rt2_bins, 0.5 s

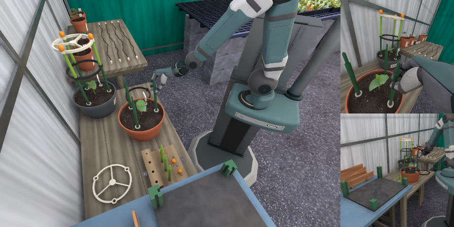R 201 -452 274, 49 -24 -84, -35 -93 6, 6, tips 15 36 124, 24 56 125, 6 58 125. Base. Camera 756 -117 813, -61 -28 -74, -42 91 1

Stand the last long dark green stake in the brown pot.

0 127 128 125 128 128 128 255 128 120 130 128 130 129 128 132 130 128 128 128
